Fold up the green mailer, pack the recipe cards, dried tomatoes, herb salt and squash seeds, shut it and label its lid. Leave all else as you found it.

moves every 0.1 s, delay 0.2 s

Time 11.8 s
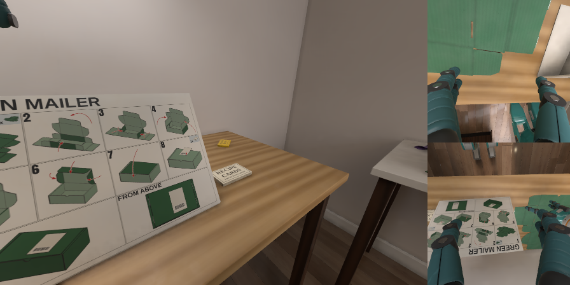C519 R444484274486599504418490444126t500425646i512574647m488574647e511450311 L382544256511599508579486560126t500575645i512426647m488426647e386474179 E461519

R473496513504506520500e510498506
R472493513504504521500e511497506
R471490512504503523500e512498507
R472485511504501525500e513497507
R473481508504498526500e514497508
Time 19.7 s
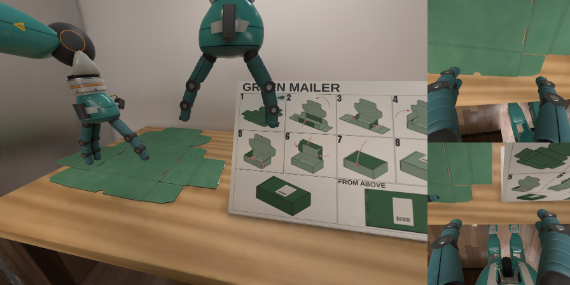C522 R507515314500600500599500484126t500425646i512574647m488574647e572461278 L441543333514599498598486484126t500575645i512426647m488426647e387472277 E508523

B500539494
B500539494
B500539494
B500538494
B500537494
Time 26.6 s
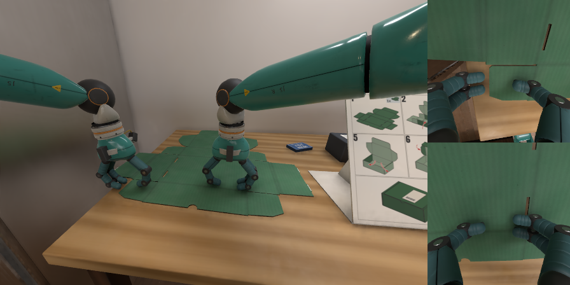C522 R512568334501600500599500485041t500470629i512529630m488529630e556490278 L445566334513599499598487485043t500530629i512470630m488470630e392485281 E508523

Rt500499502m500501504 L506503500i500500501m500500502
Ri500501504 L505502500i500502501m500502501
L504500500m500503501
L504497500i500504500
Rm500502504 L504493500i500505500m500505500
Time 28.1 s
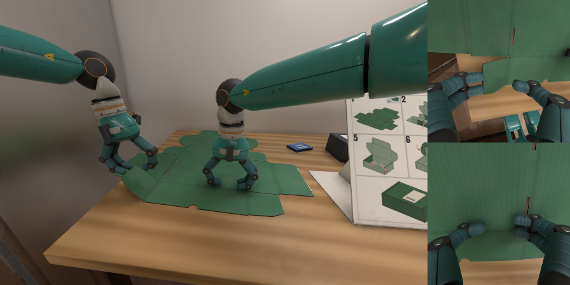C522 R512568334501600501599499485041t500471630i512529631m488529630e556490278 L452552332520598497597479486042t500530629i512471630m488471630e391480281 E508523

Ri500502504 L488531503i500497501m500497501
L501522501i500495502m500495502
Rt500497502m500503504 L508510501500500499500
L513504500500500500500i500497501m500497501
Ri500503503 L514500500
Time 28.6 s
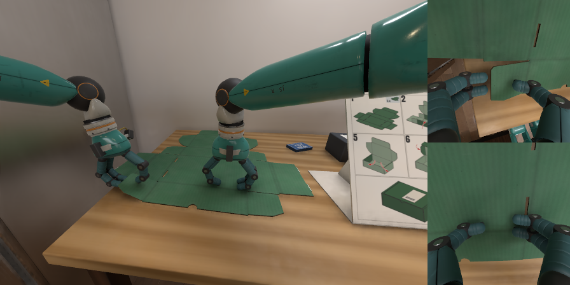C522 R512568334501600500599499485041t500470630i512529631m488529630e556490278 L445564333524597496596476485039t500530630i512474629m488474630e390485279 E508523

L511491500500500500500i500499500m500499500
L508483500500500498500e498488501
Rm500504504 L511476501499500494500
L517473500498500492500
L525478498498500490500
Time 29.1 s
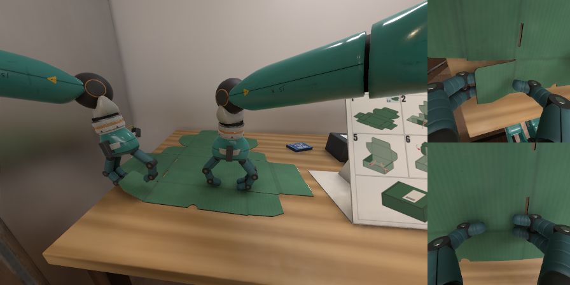C522 R512568334501600500599499485041t500470630i512529631m488529630e556490278 L452560332525597497596475485042t500530629i512471630m488471631e391484280 E508523

Rt500496502 L531484497498500489500
Ri500503503 L533494497497500487500
L532504497497500485500
L528513497497500483500
L522519498497500482500
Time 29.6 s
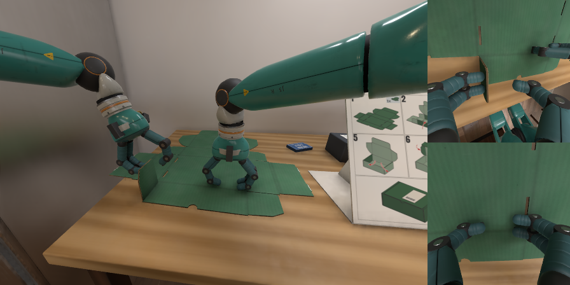C522 R512568334501600500599499485042t500470630i512529630m488529630e556490278 L466550330543590493589456486042t500530629i512471631m488471631e391484280 E508523

Rm500504504 L514521499497499483500
L508520500498499486500
L504514501499500492500
Ri500504503 L501505501500500499500
Rt500496502m500504504 L496493502501500507500
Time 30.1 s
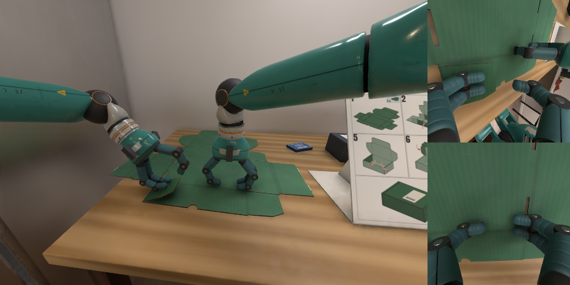C522 R512568334501600500599499485042t500470629i512529630m488529630e556490278 L477557328568572490572431489042t500530629i512471630m488471631e393498277 E508523

L490483503501500514500t500499500
L486488505502500518500t500497499i500502500m500502500
L485503505503501520500t500494498i500504499m500504499
Ri500504504 L485510505503501521500t500490496i500508497m500508497
L485511505503500521500t500489496i500509497m500509497
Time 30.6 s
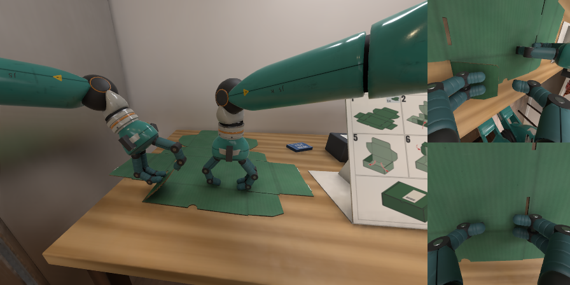C522 R512568334501600500599499485042t500470629i512529630m488529630e556490278 L473553329556583492582444488041t500529629i512472630m488472630e393490280 E508523

Rm500504505 L486511505503500522500t500490497i500508497m500509497
L486511505503500522500t500494499i500505499m500506499
L486511506503500521500t500496500i500505500m500505500
L486511505503500519500t500507505i500496504m500495504
Rt500496502 L492507504502500512500t500508504
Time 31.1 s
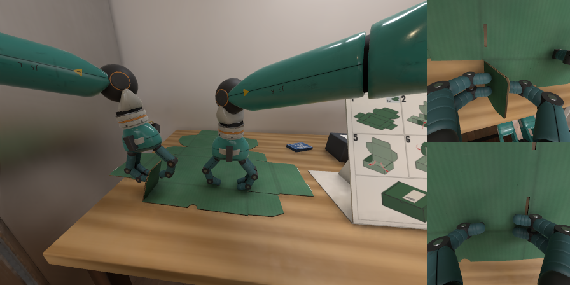C522 R512568334501600500599499485042t500470629i512529630m488529630e556490278 L464559331518598497597481485017t500516625i512482627m488483627e399483286 E508523

hold
L500501502500500501500
Rt500496502m500505505 Lm500499500
hold
L500502501t500494501i500504500m500505500
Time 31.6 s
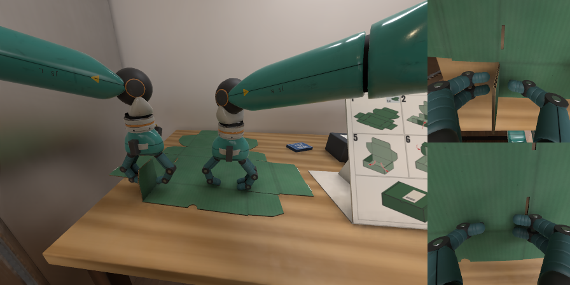C522 R512568334501600500599499485042t500470629i512529630m488529630e556490278 L460561332500600501599500485028t500523629i512478631m488478631e404482288 E508523

Lt500494500i500505500
Li500505500m500505500
Lt500497500i500505500m500505500
Lt500498500i500505500m500505500
Lt500498500i500505500m500505500
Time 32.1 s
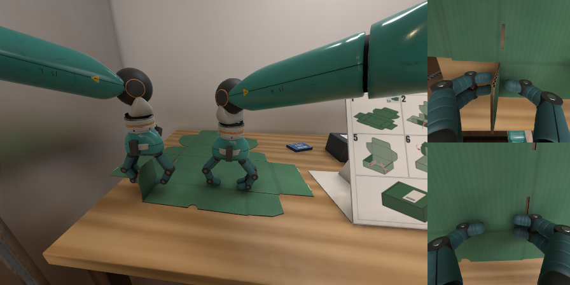C522 R512568334501600500599499485043t500469629i512529630m488529630e556490278 L460562332500600501599500485018t500518629i512483631m488483631e404482288 E508523

Lt500497500i500505500m500505500
Lt500496500i500505500m500505500
Lt500496500i500505500m500505500
Lt500496500i500505500m500505500
Lt500496500i500506500m500506500
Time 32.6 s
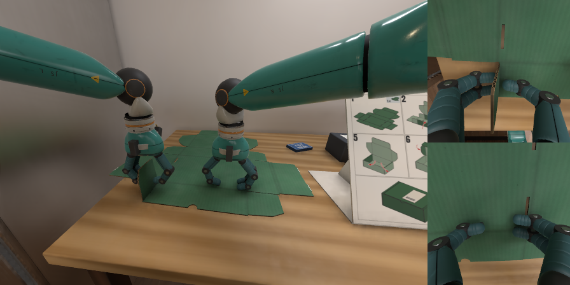C522 R512568334501600500599499485043t500469629i512529630m488529630e556490278 L460562332500600501599500485007t500514630i512489631m488490631e404482288 E508523

Rt500497503 Lt500496500
Lt500500499i500501499m500501499
Ri500504504 Lt500497497i500503497m500503497
Lt500493495i500505496m500505496
R501515500t500497502 Lt500491493i500507495m500507495
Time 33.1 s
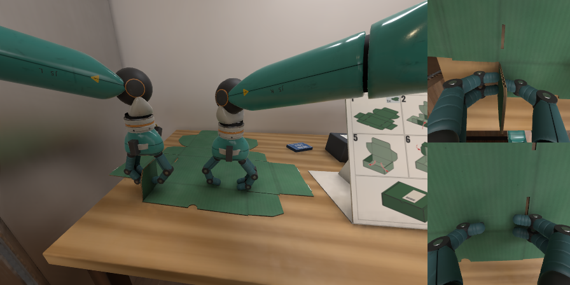C522 R511568334501600500599499485042t500470630i512529631m488529631e556490278 L460561332500600501599500485001t500511630i512493631m488494631e404482288 E508523

R501513500 Lt500491494
R501506500 Li500508496m500508496
R501498500 Lt500492495
R501490500
R501485500i500497498m500498498
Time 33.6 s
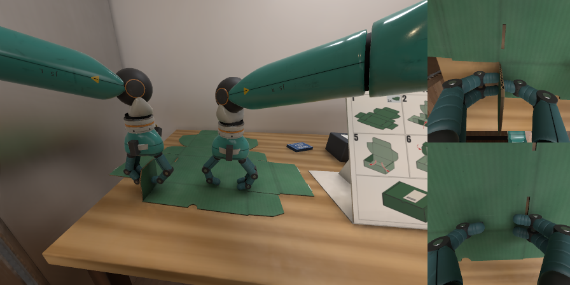C522 R511567334501600500599499485045t500468631i512530632m488530632e557489278 L460562332500600500599500485000t500509628i512494630m488494630e404482288 E508523

R499488497t500505498i500492495m500491494 L498501497
R497497493t500509497i500489494m500488493 L496502494
R493502489t500509497i500491496m500491496 L493503489
R490503485t500500499i500502501m500502501 L490503485
R488502480t500496500i500506502m500506502 L487502481
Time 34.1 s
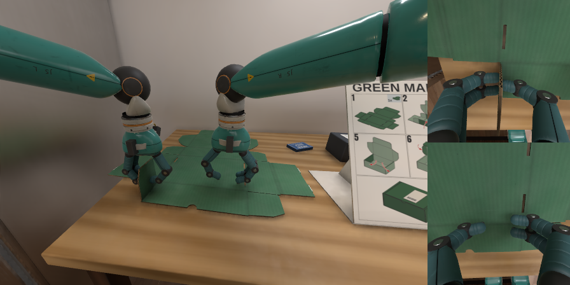C523 R511562332500600500599500485034t500473630i512524629m488524629e560486279 L459561330500600501599500485000t500510629i512494630m488495630e403481287 E508523

R486502477 L485502477
R484502475 L483502474e480493488
R482502473 L482502473e479492486
R482502472 L482501472e479493485
R482502471 L482502472
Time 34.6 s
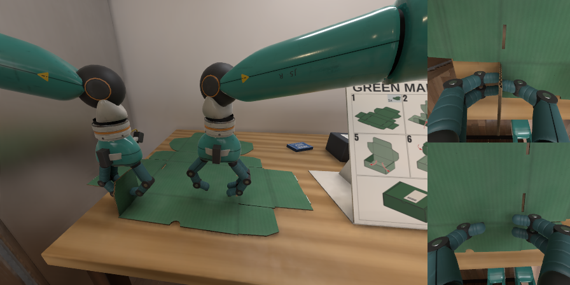C523 R503562320500600501599500485041t500470629i512528630m488528630e562486278 L451561319500600501599500485000t500510629i512494630m488495630e393479282 E508523

R483502473 L483502474
R485501477 L485501476
R487501480 L487501479
R489501483 L489501483
R493501488 L492501489
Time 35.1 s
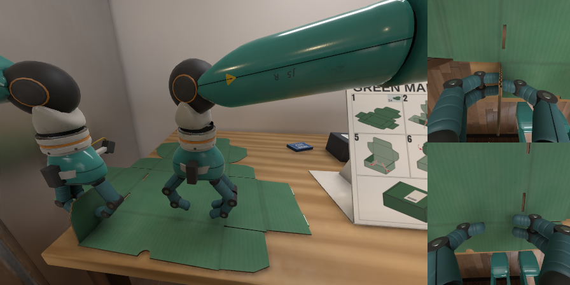C523 R494562306500600501599500485041t500470629i512529630m488528630e561487278 L442561304500600501599500485000t500510629i512494630m488495630e382475273 E508523

R496500493 L495501493t500494497i500506497m500505497
R498491498 L499500497t500498499i500502499m500502499
R501481502 L500498499t500501500i500499500m500499500
R510483512500500501500 Lt500502500i500498500m500498500
R519490522500500502500 Lt500503500i500497500m500497500
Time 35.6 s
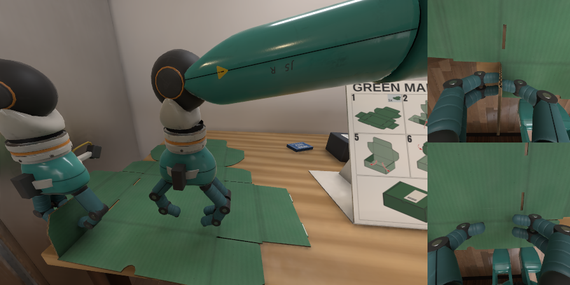C523 R491559302500600500599500485041t500470629i512529630m488528630e560486279 L439561300500600501599500485000t500510629i512494631m488494631e378473269 E508523

R524496528500500503500 Lt500504499i500496499m500496499
R525500531500500503500 L500498500t500512500i500487500m500486500
R525501531500500503500 L500483500t500519500i500481500m500481500
R525501530500500503500 L501467502t500514500i500482500m500482500
R526501530501500503500 L510460507t500508500
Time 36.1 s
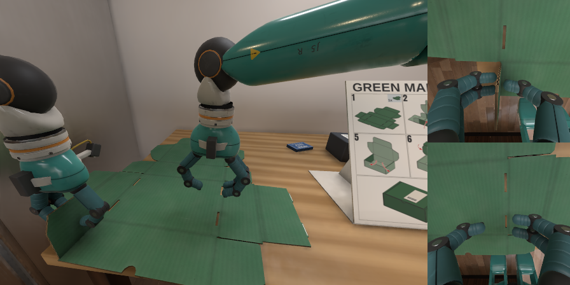C523 R502555316496600500599504485041t500470629i512529630m488528630e567483278 L439559300500600500599500485016t500519629i512486631m488486630e378473269 E508523

R526502531501500503500 L521462514499500500500
R526502531501500503500 L534477523m500498500e526497526
R525502530501500503500 L542495530e536506534
R522501527501500503500 L542511529
R519502523 L537521525
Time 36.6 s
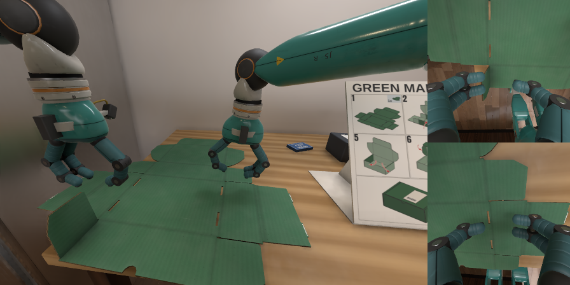C522 R516556332490599501598510485041t500470629i512529630m488528630e572484278 L450543308500600500599500485042t500530629i512471630m488471630e383467274 E508523

R515500519500500501500 L529521520
R511500514500500501500 L520518514
R506500508 L510511508
hold
L500500500
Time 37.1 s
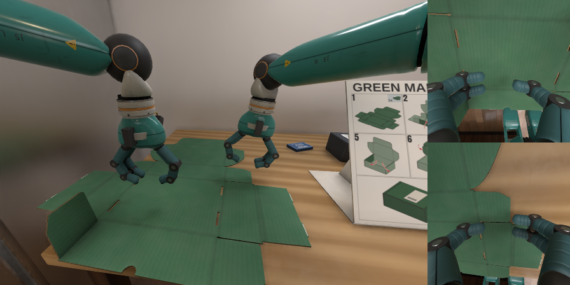C523 R525556343487599501598514485041t500470629i512529630m488528630e569485278 L466552319500600499599500485042t500530629i512471630m488471630e401475287 E508523

L500500499
R500503500 L501503500
R502512502 L502516502
R502522503500499500500 L503531503500499500500
R501525502 L502535503
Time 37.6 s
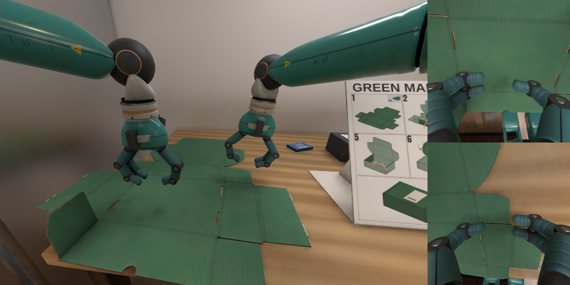C522 R525556343487599502598513485041t500470629i512529630m488528630e568485278 L467553320500600500599500485042t500530629i512471630m488471630e402476288 E508523

R501522502 L501531502
R500516500 L501521500
R500509500 L500511499
R500505501 L499511499
R500504501 Li500500502m500499502
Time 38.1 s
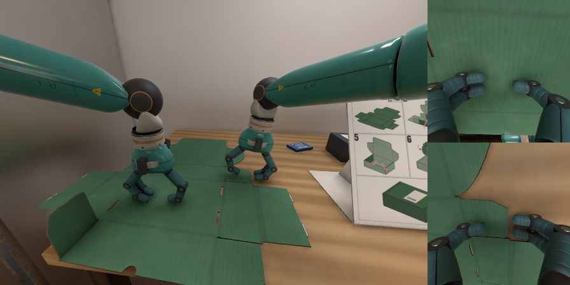C522 R525567344487599502598514486041t500470629i512529630m488528630e563491277 L468566321500600500599500486041t500529628i512471629m488472629e406484288 E508523

Lt500501502m500499503
Ri500501501m500501501 Li500500503
Lt500501503
Ri500502502m500502502 Li500500504m500499504
R499502501500500501500 Lt500501503i500499504
Rm500503502 Lt500501503m500498504
Ri500502502 Lt500501503m500498504
Rm500503502 L499512499i500499504
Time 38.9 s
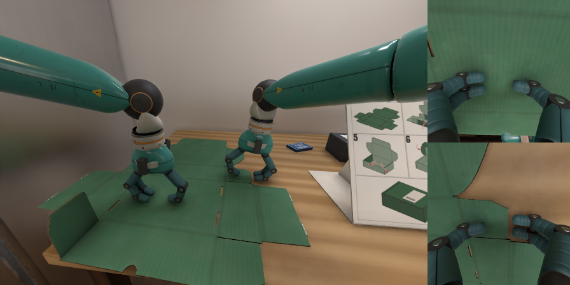C522 R525568344487599502598513486041t500470629i512528630m488528630e562491278 L468566321500600501599500486041t500530629i512471629m488472629e406484289 E508523

R494503502i500503502 L499513499t500502503m500498504
R489503503 L499514499
R487503503i500502502m500502502 L499515499
R490503502m500501502 Li500499504m500497504
R493502502i500500502m500500502
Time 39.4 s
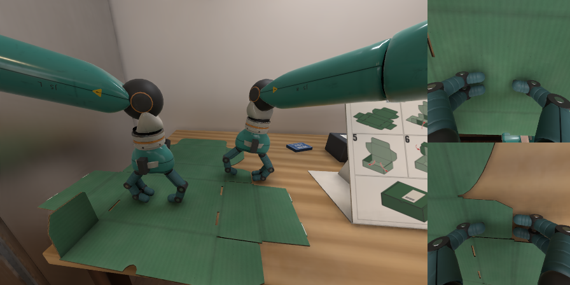C522 R523568345487599502598513486043t500470629i512530630m488530630e560491278 L468566322500600501599500486041t500529629i512471630m488471630e406484289 E508523

R494501502i500498502m500498502 Lt500503503
R495499502i500497501
R495497502i500496500m500496500 Lm500497505
R495493502i500494499m500495499
R495490502m500494499 Li500498504
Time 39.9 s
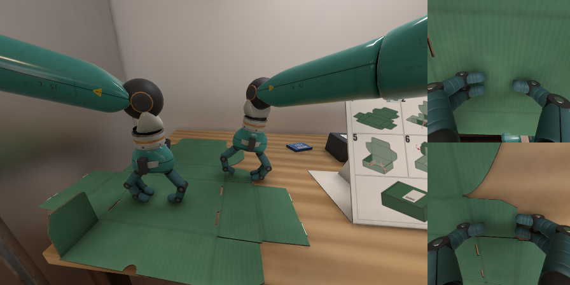C522 R522567345487599502598513486046t500470629i512534633m488533633e558491278 L468566322500600501599501486041t500529629i512471630m488471630e406484289 E508523

R493487502i500493498m500493498 Lt500504504m500496505
R492485502i500492498m500492498
R489483502500499503500i500491497m500492497
R486482503500499505500i500491497m500491497 Lt500504503
R483483503501500507500i500491497
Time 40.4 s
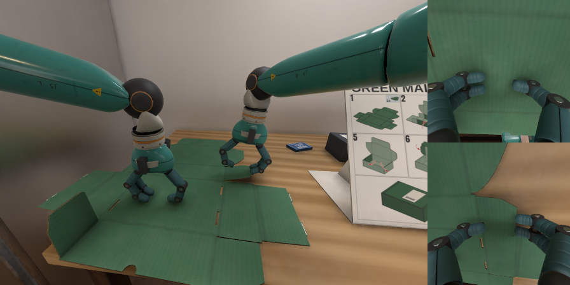C522 R521560345487599502598513486045t500470629i512533632m488532632e560488279 L468566322499600501599501486041t500529630i512471631m488471631e406484289 E508523

R485487503501500508500i500491497m500491497 Lt500505503
R503501500501499507500 Lm500495504
R522517497i500494499
R522529498i500497500m500497500 Lt500505503
R511530501i500502501m500503501 Li500497503
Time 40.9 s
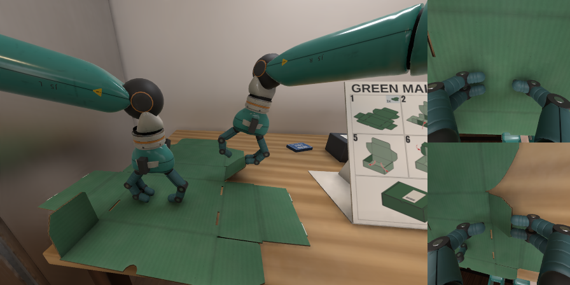C522 R520556345477597504596523487037t500470629i512525629m488525629e566486279 L468566322500600501599501486041t500529630i512471631m488472630e406484289 E508523

R499523502i500505502m500505502
R493511503500500501500m500505502 Lm500494504
R488503504i500504501m500504501
R486501504 Lt500506503
R488492503m500501500
